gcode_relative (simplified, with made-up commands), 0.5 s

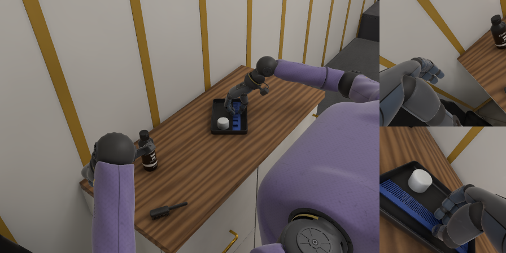R 605 -272 21, 2 2 -100, 83 56 3, 10, tips 17 27 105, 26 53 106, 7 54 106. L 503 360 225, 0 0 -100, -100 0 0, 83, tips 17 11 104, 26 -92 107, 7 -92 107. Camera -34 627 822, 55 -56 -62, -75 -65 -8

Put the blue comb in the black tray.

T1 G91 G1 X0.1 Y-0.7 Z0.0 A0.0 B0.0 C0.0 S23.2
T1 M100 (thumb) -4.0 -33.9 13.7
T1 M100 (index) 0.0 22.8 10.5
T1 M100 (middle) 0.0 13.8 4.5
